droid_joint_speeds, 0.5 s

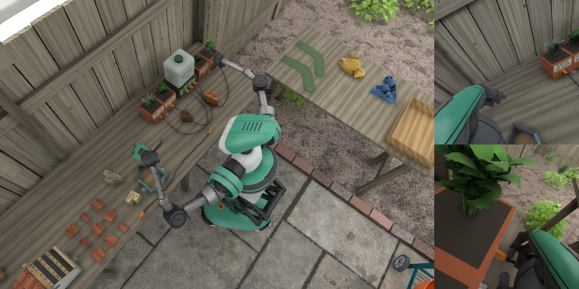R joints 119 55 -109 60 -111 78 -77, 668 -537 35, 23 12 -97, -1 -99 -13, 12, tips 17 28 106, 18 68 109, 6 43 73, -10 40 63, -22 40 56. L joints 112 75 -47 102 95 -99 33, 490 336 306, -1 -23 -97, -100 1 1, 96, tips 15 12 123, 21 -106 124, 4 -106 125, -13 -107 122, -28 -104 102. Torso joints 122. Base. Camera -43 658 1678, 19 -38 -91, -81 -58 8

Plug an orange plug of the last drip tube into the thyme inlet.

[0.26, 0.41, 0.06, 0.74, -0.10, 0.08, -0.28, 0.82, 0.000, 0.000, 0.000, -0.002, -0.002, 0.001, 0.000, 0.000, 0.000, 0.000, -0.001, 0.005, 0.000, 0.000, 0.003, 0.00, 0.00, 0.00, 0.00, 0.00, 0.00, 0.00, 0.00, 0.000, 0.000, 0.000, 0.000, 0.000, 0.000, 0.000, 0.000, 0.000, 0.000, 0.000, 0.000, 0.000, 0.000, 0.000, 0.000, -0.002, 0.000, -0.006]
